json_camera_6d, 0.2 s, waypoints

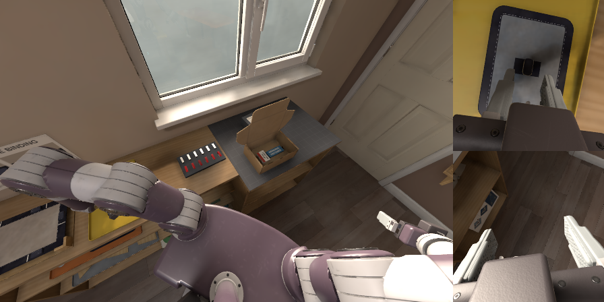R 560 233 480, 43 -1 90, 86 30 -41, 94. L -537 210 735, -24 16 96, 87 -40 29, 38. Base. Head 23 54. Camera 778, 0 -58 -81
{"right": {"position": [0.560, 0.233, 0.480], "rotation": [0.265, -0.955, -0.131, 0.864, 0.296, -0.407], "gripper": 0.094}, "left": {"position": [-0.537, 0.210, 0.735], "rotation": [-0.427, -0.903, 0.037, 0.870, -0.400, 0.287], "gripper": 0.038}, "base": [0.000, 0.000, 0.000], "head": [0.399, 0.948]}

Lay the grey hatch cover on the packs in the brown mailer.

{"right": {"position": [0.561, 0.233, 0.480], "rotation": [0.267, -0.955, -0.130, 0.864, 0.297, -0.406], "gripper": 0.094}, "left": {"position": [-0.545, 0.214, 0.759], "rotation": [-0.411, -0.911, 0.036, 0.879, -0.385, 0.282], "gripper": 0.038}, "base": [0.000, 0.001, -0.001], "head": [0.386, 0.944]}
